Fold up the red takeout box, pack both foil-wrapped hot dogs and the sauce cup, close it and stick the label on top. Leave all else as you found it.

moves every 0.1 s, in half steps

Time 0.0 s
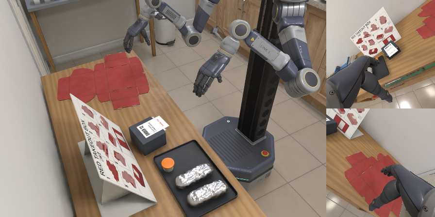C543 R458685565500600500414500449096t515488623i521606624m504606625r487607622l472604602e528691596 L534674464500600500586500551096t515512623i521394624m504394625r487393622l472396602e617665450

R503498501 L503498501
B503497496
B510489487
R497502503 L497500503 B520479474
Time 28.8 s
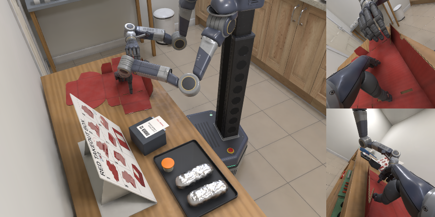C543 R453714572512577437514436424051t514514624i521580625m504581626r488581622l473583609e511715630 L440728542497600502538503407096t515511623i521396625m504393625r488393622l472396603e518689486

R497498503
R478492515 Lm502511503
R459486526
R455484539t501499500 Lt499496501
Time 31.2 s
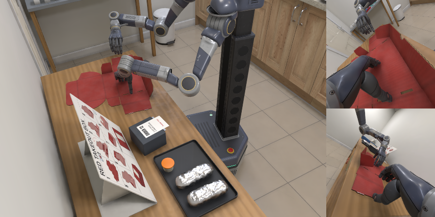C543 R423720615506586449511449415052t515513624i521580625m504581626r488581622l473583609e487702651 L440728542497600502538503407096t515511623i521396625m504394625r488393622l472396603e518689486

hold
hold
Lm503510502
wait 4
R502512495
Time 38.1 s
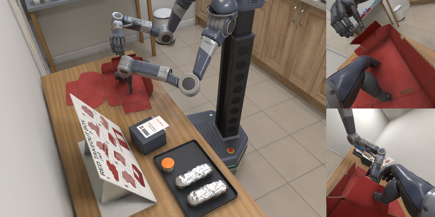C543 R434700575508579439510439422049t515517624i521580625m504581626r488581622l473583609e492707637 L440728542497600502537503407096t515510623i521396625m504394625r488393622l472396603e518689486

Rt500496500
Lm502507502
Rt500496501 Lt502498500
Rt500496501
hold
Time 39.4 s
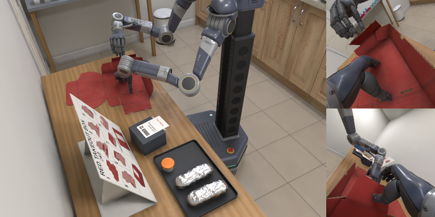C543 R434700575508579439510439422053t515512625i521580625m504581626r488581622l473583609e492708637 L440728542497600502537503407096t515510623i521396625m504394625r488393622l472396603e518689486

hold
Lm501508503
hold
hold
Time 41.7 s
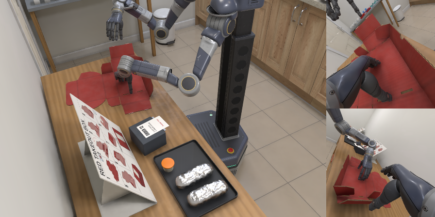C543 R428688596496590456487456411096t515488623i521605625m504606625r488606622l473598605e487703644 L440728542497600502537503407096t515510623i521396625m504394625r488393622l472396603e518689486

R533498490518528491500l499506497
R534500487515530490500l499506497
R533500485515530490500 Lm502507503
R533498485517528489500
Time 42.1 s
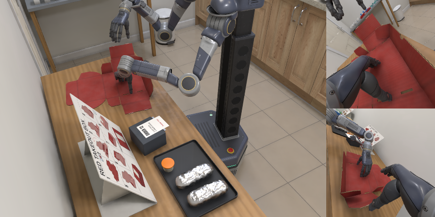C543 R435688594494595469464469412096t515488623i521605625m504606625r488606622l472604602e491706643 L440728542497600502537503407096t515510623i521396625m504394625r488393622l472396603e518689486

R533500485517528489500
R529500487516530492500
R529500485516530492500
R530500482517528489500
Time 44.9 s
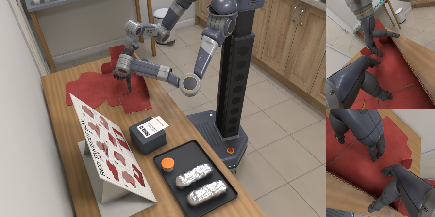C543 R445723570532594509409533476096t515485622i521605625m504603624r488606622l472605602e485703633 L439720536496600508539508408095t517509623i521396625m505401627r488393622l472396603e518688484

Rt500506502m501505501 L490464452517494506500t498504500m499493498
Rt500508503m501505502 L497486480e507496491
Rm501505502
Rt500508503m501506502
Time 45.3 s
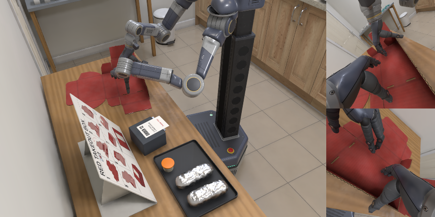C543 R445723570532595508409533476096t515485622i521605625m504604626r488606622l472605602e485703633 L438717532494599513540515409096t515512623i521396625m504394625r488393622l472396603e521688482

Rt500509503m501506501
Rt500509503
Rt500510503m501507499
Rt501510503 L498502501
Rt500509503
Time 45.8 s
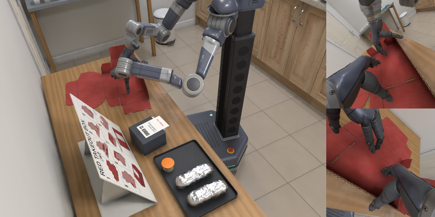C543 R445723570531595509409532476096t515488623i521605625m504605626r488606622l472605602e485703633 L438717531494599513540514409096t515512623i521396625m504394625r488393622l472396603e520687482

L498502501
Rm501507500
hold
Rt500510503 L496500495503500501500t500493502i500506501m500506500r500506500l500505503
L488496481508498503500t500487502i500512501m500512500r500512500l500510505
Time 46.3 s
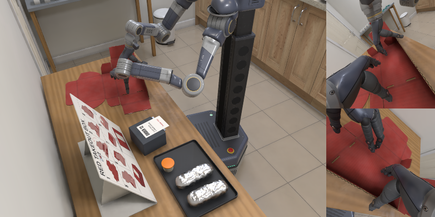C543 R445723570532594509409533476096t515488623i521605625m504606626r488606622l472605602e485703633 L437717531493599514540516410095t515509624i521400626m504397625r488397622l472399604e520688482

L482494468515498505500t500486501m500512500r500512500l500510505
Rm501507499 L479492461518498508500m500512500r500512500l500510504
L479494461516498509500i500506499m500512500r500512500l500511502
Rm502507499 L480494463515496507500i500509500m500512500r500512500l500510501
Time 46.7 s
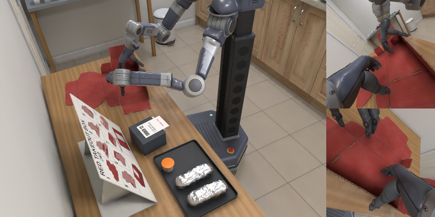C543 R445723570532594509409533476096t515488623i521605625m504606625r488606622l472605602e485703633 L433716522487596526540529413069t516496626i521411626m504413625r488413622l472414609e521688482

L480494463517496506500t499498498i500510500m500505500r500505500l500505500
L480494463518498508500t499492500i500503500m500504500r500505500l500502500
L478498464516498509500t500491500i500504500
Rt500508502 L480504463516498509500t500494500m500504500r500502500
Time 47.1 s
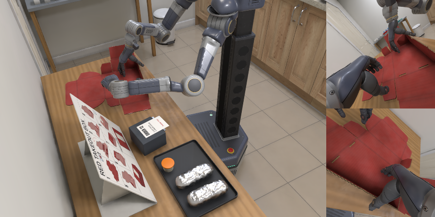C543 R445723570532594509409533476096t515488623i521605625m504606625r488606622l472605602e485703633 L428714514480590538540543419056t515489625i521418626m504419625r488419622l472417609e520688483

L483514466516498509500t500501500i501500500m500501500
L485530471515498507500t500496500i500502500m500502500
Rm501507500 L490536478512500504500t501482498i500510499m500505499
L494524489505500502500t500500499i500501500m499500500
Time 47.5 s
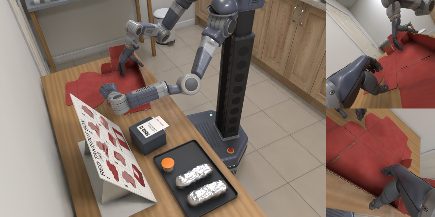C543 R445723570532594509409533476096t515490624i521605625m504606625r488606622l472605602e485703633 L425720509476585548538553424041t515480624i521424625m504423625r488419622l472417609e516688485

Rt500505502 Lt500503500m500498500
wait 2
L500500500
hold
L499508503
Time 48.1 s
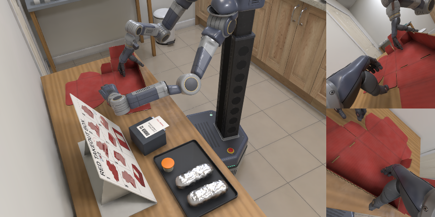C543 R445723570532594509409533476096t515489623i521605625m504606625r488606622l472605602e485703633 L425720509476585547538553424052t515487625i521420626m504420625r488419622l472417609e516688486

L497520508
L495520510499500498500
L497514508
L497506510
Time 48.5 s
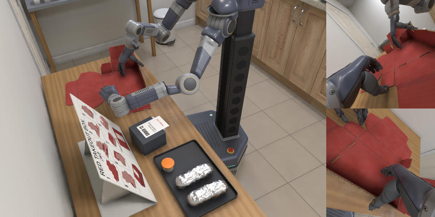C543 R445723570532594509409533476096t515488623i521605625m504606625r488606622l472605602e485703633 L425724510476585547538553424052t515487625i521420626m504420625r488419622l472417609e515688487

L496504517
L495502515
Le501498497
Rt500506501 L497496510t501497500
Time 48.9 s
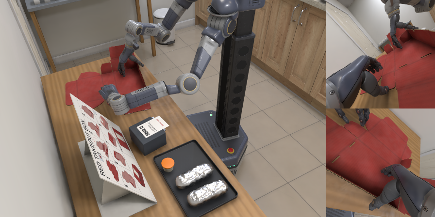C543 R445723570532594509409533476096t515489623i521605625m504606625r488606622l472605602e485703633 L424723511476585546539552424055t514490624i521420626m504420625r488419622l472417609e515688487

L499484509t501496500
L497474510t501494500
L498468511t502492500
Rm502509499 L496464519
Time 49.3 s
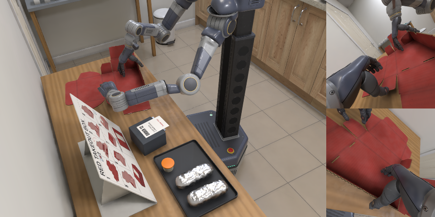C543 R445723570531595509408532476096t515491623i521605625m504605625r488606622l472605602e485703633 L424719513476585546539552424057t513492624i521420626m504420625r488419622l472417609e516688486

L495464526t503490499
L493468533t503489499
L491472540t503488499
L489480549t504488500
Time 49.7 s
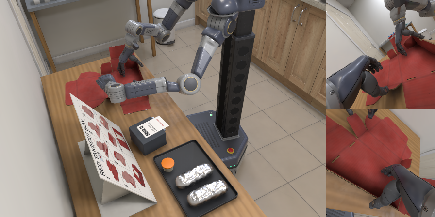C543 R445723570531595509408532476096t515492624i521605625m504606625r488606622l472605602e485703633 L422711517476586546539552424055t514490624i521420626m504420625r488419622l472417609e516687485

Rt499501500 L487492556t504489500
L486506559e492508514
L486516554e495508515
Rt499501500m501509499 L488522547t501506501e494510517
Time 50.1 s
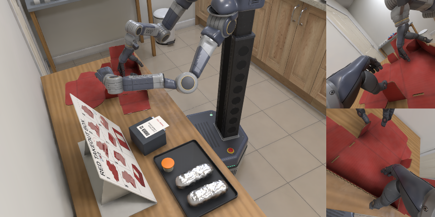C543 R445723570531595508409533476096t515491623i521605625m505606625r488606622l472605602e485703633 L419709528476585546538552424039t517474623i521420626m504420625r488419622l472417609e514688488

L490528542t500510502
Rm501510499 L494534534t499513502
Rt500501500 L495536527t499516502
L494536519t498516501
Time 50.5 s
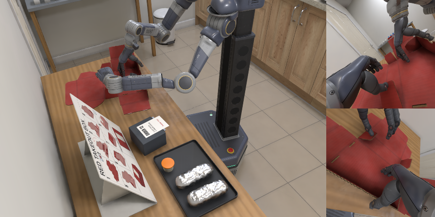C543 R445723570531595509409533476096t515492623i521605625m504606625r488606622l472605602e485703633 L418716536476585547539552424049t517483625i521420626m504420625r488419622l472417609e512690492

L496530517t499509500
Rm501510499 L498526511t499505500
L498518507
Rm500511499 L499508503t499501500
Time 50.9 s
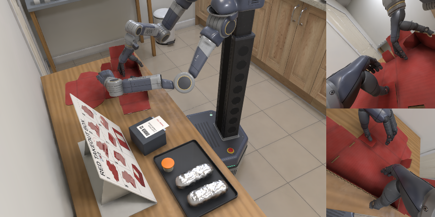C543 R445723570531595509409533476096t516492623i521605625m504606625r488606622l472605602e485703633 L417721539476585547539553424056t516491625i521420626m504420625r488419622l472417609e512692494

Lt499500500
Lt499499500
Lt499498500
hold
Lt499497500
Rm501511498 Lt499497499
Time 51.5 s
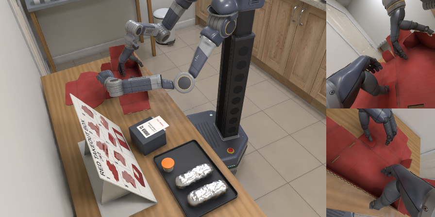C543 R445723570531595509409533476096t515491623i521605625m504606625r488606622l472605602e485703633 L417721538476585547539552424054t515488625i521420626m504420625r488419622l472417609e512692494

Rm501512498
hold
hold
hold
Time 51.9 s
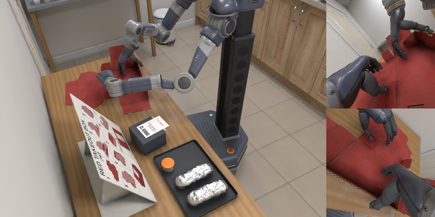C543 R445723570532595509409533476096t515491623i521605625m504606625r488606622l472605602e485703633 L417721538476585547539553424052t514486624i521420626m504420625r488419622l472417609e512692494

hold
Lt500500501
Rt500501500
Rm500513498
hold
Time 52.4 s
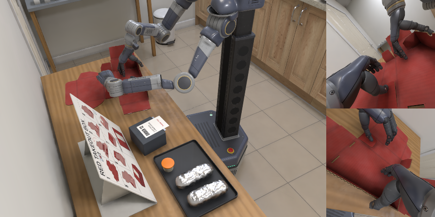C543 R445723570532595509409533476096t515492623i521605625m504606625r488606622l472605602e485703633 L417721538476585547539553424052t514486625i521420626m504420625r488419622l472417609e512692494

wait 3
Rm501513498 Lt501500500
hold
hold
Lt501501500
Rm501514498
hold
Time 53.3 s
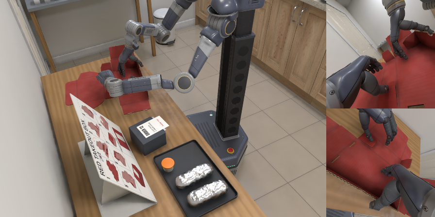C543 R445723570532595509409533476096t515492623i521605625m504606625r488606622l472605602e485703633 L417721538476585547538553424052t515486625i521420626m504420625r488419622l472417609e512692494

hold
Rt501500500
L502492495
L504468481
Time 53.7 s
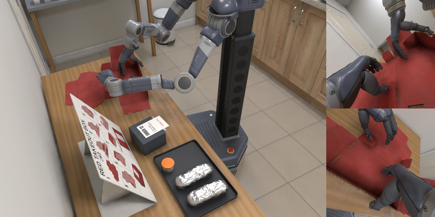C543 R445723570532595509409533476096t516491623i521605625m504606625r488606622l472605602e485703633 L417720538476585547539553424052t516487625i521420626m504420625r488419622l472417609e512692494

Rm500514498 L507454467t500501499
L512456457
L510458460t499500500e507484474
Rt499501501 L505450474e502480476
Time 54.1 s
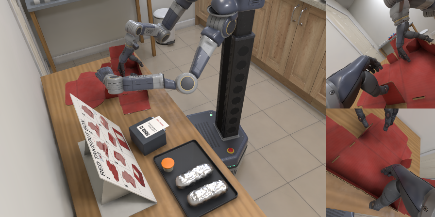C543 R445723570531595509409533476096t516491623i521605625m504606625r488606622l472605602e485703633 L419709529476585547539553424053t515487624i521420626m504420625r488419622l472417609e514689489

L502456489497502497500e493474481
L500478494486508492500
L499496492476510488500
Rt500502500 L499502492474512487500
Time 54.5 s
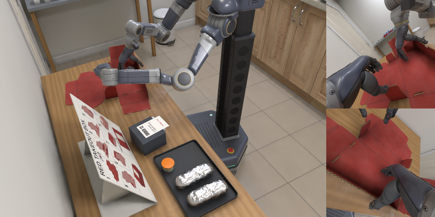C543 R445723570532595509409533476096t515490623i521605625m504606626r488606622l472605602e485703633 L420705527484592537537540416052t515487624i521420626m504420625r488419622l472417609e510682486

L500502489474512487500
L500502489474512487500
Rm501514497 L499502492474512487500
L499504492474510487500
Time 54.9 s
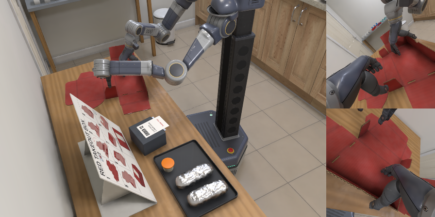C543 R445723570531595509409533476096t516491623i521605625m504606626r488606622l472605602e485703633 L421706524497598519532519407052t515487624i521420626m504420625r488419622l472417609e503672486

L501504491474510487500
L501502491474512487500
L500502494479510489500
Rt500502501 L501500497
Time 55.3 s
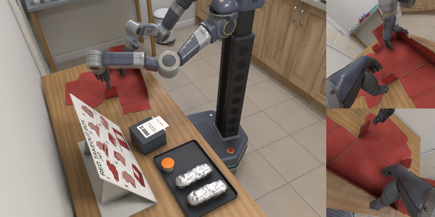C543 R445723570532595509409533476096t516491623i521605625m504606625r488606622l472605602e485703633 L421707521507600502526501403052t515487624i521420626m504420625r488419622l472417609e496664490

hold
L500500500500500500500
Rt500501500
Rm501514497
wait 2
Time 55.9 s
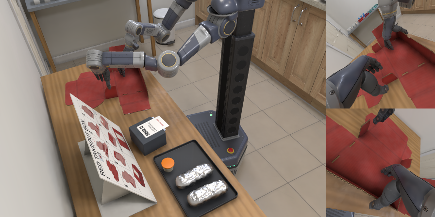C543 R445723570532594509409533476096t516491623i521605625m504606625r488606622l472605602e485703633 L421707521507600502526500403052t515487624i521420626m504420625r488419622l472417609e496664490

Li500499500m500501500
Lt500506501i499492501m500511495r500506498l500501500
Lt500515501i496483500m500529479r500523488l503517498
Lt500521499i495480499m501534460r502540465l506538483
Lt500519498i495483497m502524457r502533451l507542461
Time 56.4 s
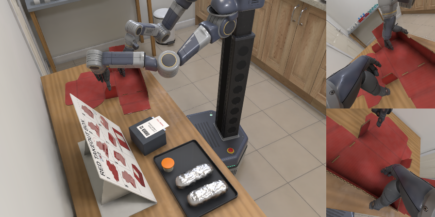C543 R445723570532594509409533476096t516491623i521605625m504606625r488606622l472605602e485703633 L421707521507600502526500403060t515500625i518404626m504447605r488443608l475436606e496664490

Lm502510474r502517458l504525457
Lm501503490r501502478l501507468
Lm500500495l500499489
Lr500500498l501500498
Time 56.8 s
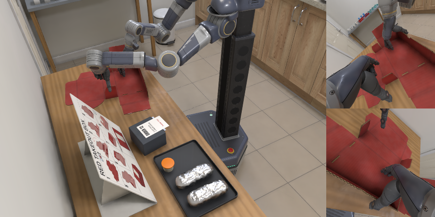C543 R445723570532594509409533476096t516491623i521605625m504606625r488606622l472605602e485703633 L421707521507600502526500403070t515512623i515395624m506457577r490460567l479462562e496664490

Ll501500498
Ll500500498
Lt500492501i500503501l500499497
L500504500497500499500t500484501i500511501
L501508502t500485501i500512501
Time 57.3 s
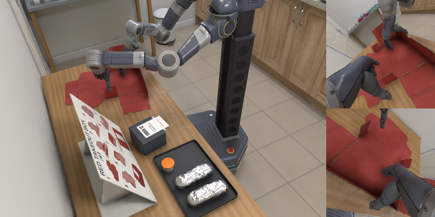C543 R445723570532594509409533476096t516491623i521605625m504606625r488606622l472605602e485703633 L421707521507600502526500403062t515504624i515399625m506456574r490460566l479461560e496664490

Rt499502500 Lt500488500i500512500
Lt500487500i500511500
Rt499502501 Lt500486500i500513500
Rt500501501 Lt500486500i500512500
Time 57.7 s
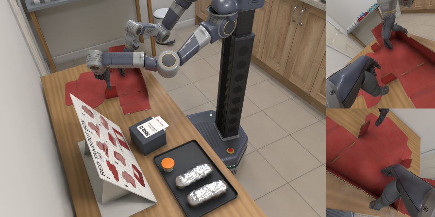C543 R445723570532594509409533476096t515492623i521605625m504606625r488606622l472605602e485703633 L421708521507600501526499403040t515490624i515413625m506456574r490460566l479461560e496664490

Lt500489500i500512500
Lt500491500i500512500
Rt500501500m500514498 Lt501495499i501509499m500500499r500500499l500500499
Lt500501500i500502500m501500500r500499500l500501500
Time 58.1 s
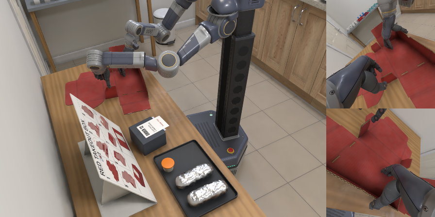C543 R445723570532594509409533476096t515491623i521605625m504607625r488606622l472605602e485703633 L421708521507600501526499403017t515476624i515430625m506457574r490460566l479461560e496664490

Lt501496499i501506499l500501500
Lt501481495i502520495m500500498r500499498l500500498
Lt500498500i500502500m499500500r500501500l500499500
Lt501486497i501512497m500500499r500500499l500499499
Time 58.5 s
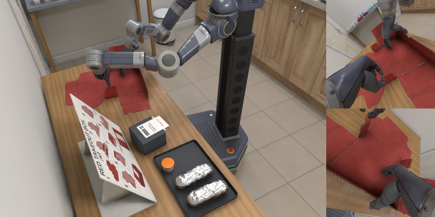C543 R445723570532595509409533476096t515491623i521605625m504606625r488606622l472605602e485703633 L421708521507600501526499403000t516465622i517443623m506457573r490459565l478461558e496664490

Lt499510503i498489503m500500502r500500502l501500501
L498504501m500500501r500500501
Rt501501500 L496526500
L493550498
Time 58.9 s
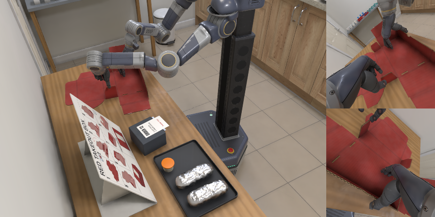C543 R445723570532595509409533476096t515491623i521605625m504607625r488606622l472605602e485703633 L421710521507600501526499403013t515473624i515433625m506456574r490460566l479461559e496665491

L493548498
L496534500
Rt500501501m501515497 L498518501
hold
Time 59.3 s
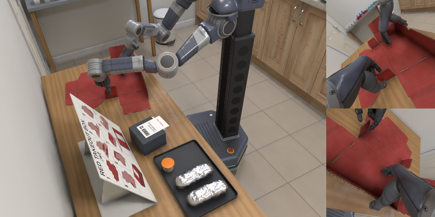C543 R445723570531595508409533476096t516491623i521605625m504606626r488606622l472605602e485703633 L420718521507600501526499403015t515474625i515432626m506456574r490460566l479461559e495668493

Rt500502501
Rt500502500
hold
Rt500501500
hold
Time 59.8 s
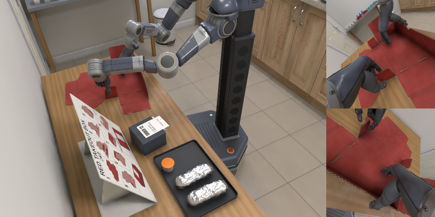C543 R445723570532594509409533476096t516492623i521605625m504606625r488606622l472605602e485703633 L420718521507600501526499403015t515474625i515432626m506456574r490460566l479461559e495668493

hold
hold
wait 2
L496500500500502500500t500493500i500505500
L494500500503502501500
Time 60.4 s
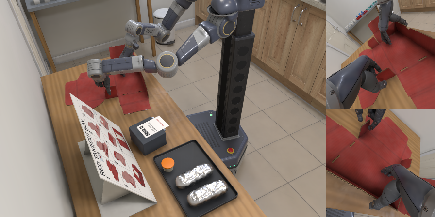C543 R445723570532595509409533476096t516491623i521605625m504607625r488606622l472605602e485703633 L420718521507600501526499403014t515474625i515433626m506456574r490460566l479461559e495667494

Lt500493500i500506500
Lt500494500i500506500
Lt500495500i501506500
Lt500495500i501506500
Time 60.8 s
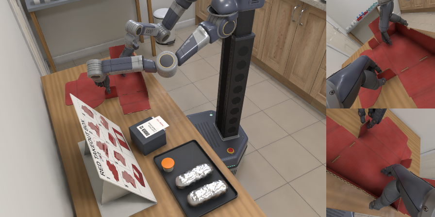C543 R445723570532595509409533476096t516491623i521605625m504607625r488606622l472605602e485703633 L419718521507600502525501403001t515465625i516441626m506457574r490460566l479461559e494667494

Rm500514497 Lt500495500i501506500
Lt500495500i501506500
Lt500494499i500506499
L502500499499500503500t501487495i502513495m500500499r500500499
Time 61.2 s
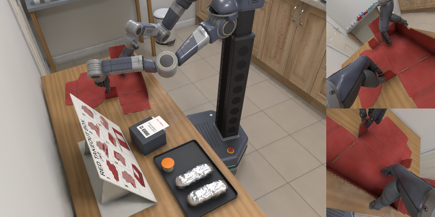C543 R445723570532594509409533476096t516491623i521605625m504606625r488606622l472605602e485703633 L419718521506600502525500403000t515461625i516446626m506457574r490460566l479461559e495667494

L509496501495500515500t503472487i505528486m500500497r500500497l500500498e530516465
L519492504493500526500t506460476i509539474e554532445
L524490506491500533500t506460475i509539473m500500497r500500497l501500497e565540445
L526490507492500535500t506460476i509540473m500500497r500500497
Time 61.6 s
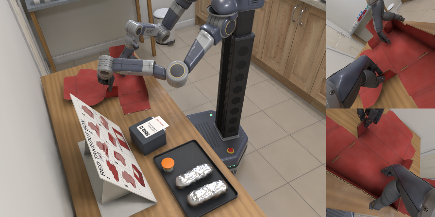C543 R445723570532595509409533476096t516491623i521605625m504606625r488606622l472605602e485703633 L421716521489599497525500403000t515458624i516447626m506456571r490460563l479461557e505673484

Rt499502500 L529492508493500537500m500500497r500500497l501499497
L529494508491500538500m500500497r500500497
Rm500515497 L529494508490502536500m500500497r500500497l500500498
L528496511490502536500m500500497l500500498
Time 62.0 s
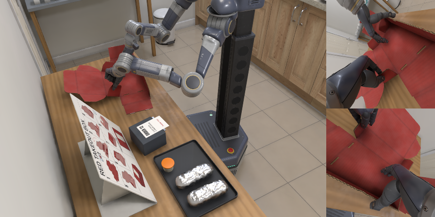C543 R445723569532594509409533475096t514492623i521605625m505606625r488606622l472605602e485703633 L427715522459591489525500403000t515458624i516447626m506456567r490460559l479460554e520683479

Rt501500501 L528500511491500538500m500500497r500499497l500500498e569544495
Rt502500501 L530502510491500538500
L529504508490502536500m500499498l500499499
Rm499515497 L527508509490502536500
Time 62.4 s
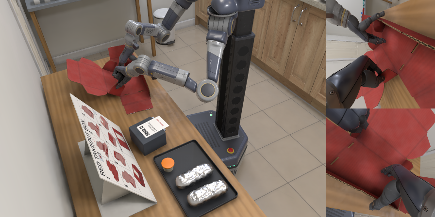C543 R445723570532594509409533475096t515489623i521605625m505606625r488606622l472605602e485703633 L432714524435574483526500403000t515458624i516447626m506456564r490459557l479460552e536694480

L527512509492502529500m500499498r499499499l500499499
L525512510494502519500
Rt502502500 L524514508495500510500
L524518508t507461476r500498499l500499499
